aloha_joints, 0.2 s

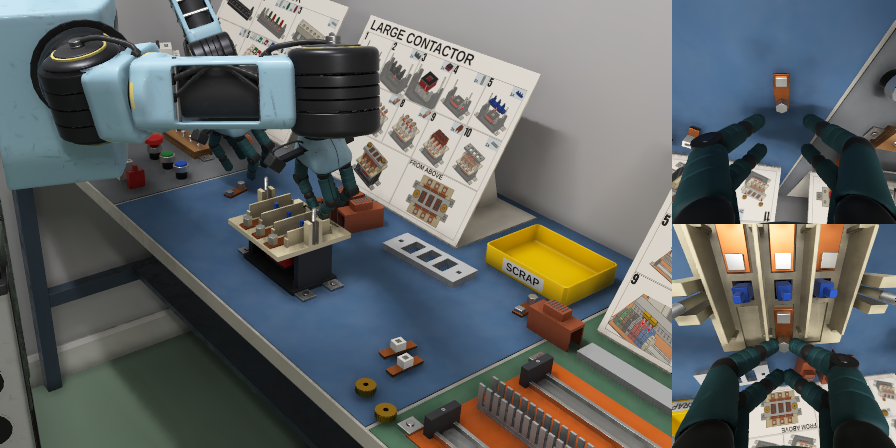R joints 101 40 -110 122 -100 64 159, 411 -69 96, 18 16 -97, -27 96 11, 7, tips 19 -12 130, 19 12 131, -19 6 128, -19 -6 128. L joints 106 55 -129 140 -122 76 -147, 355 213 49, 26 17 -95, -53 85 0, 38, tips 19 27 131, 19 -27 131, -19 -27 131, -19 27 131. Torso joints 719. Base. Camera 9 -1178 681, 31 83 -47, 94 -34 3
[1.842, 0.960, -2.254, 2.445, -2.121, 1.323, -2.571, 0.34, 0.019, 0.027, 0.131, 0.019, -0.027, 0.131, -0.019, -0.027, 0.131, -0.019, 0.027, 0.131, 1.760, 0.694, -1.919, 2.136, -1.740, 1.115, 2.783, 0.07, 0.019, -0.012, 0.130, 0.019, 0.012, 0.131, -0.019, 0.006, 0.128, -0.019, -0.006, 0.128, 0.719, 0.000, 0.000, 0.000]

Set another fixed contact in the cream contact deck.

[1.842, 0.960, -2.254, 2.444, -2.121, 1.323, -2.571, 0.34, 0.019, 0.027, 0.131, 0.019, -0.028, 0.131, -0.019, -0.027, 0.131, -0.019, 0.027, 0.131, 1.783, 0.648, -1.952, 2.209, -1.902, 1.164, 2.931, 0.00, 0.019, -0.003, 0.127, 0.019, -0.004, 0.123, -0.019, -0.002, 0.125, -0.019, 0.001, 0.124, 0.719, 0.000, 0.000, 0.000]
